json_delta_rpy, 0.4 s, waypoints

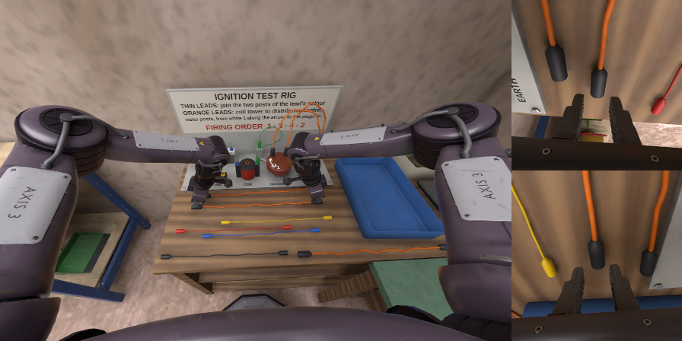R 505 -279 58, -1 -42 -91, 100 -2 0, 28. L 512 210 58, 0 42 -91, -100 2 0, 28. Base. Head -3 48. Camera 136 -5 646, 66 -4 -75, -6 -100 0

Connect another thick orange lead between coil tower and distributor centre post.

{"right": {"position": {"x": 0.5, "y": -2.8, "z": -40.5}, "rotation": {"roll": 0.0, "pitch": 0.2, "yaw": 1.1}}, "left": {"position": {"x": -1.5, "y": 2.6, "z": -39.9}, "rotation": {"roll": 0.0, "pitch": -0.4, "yaw": 0.0}}}
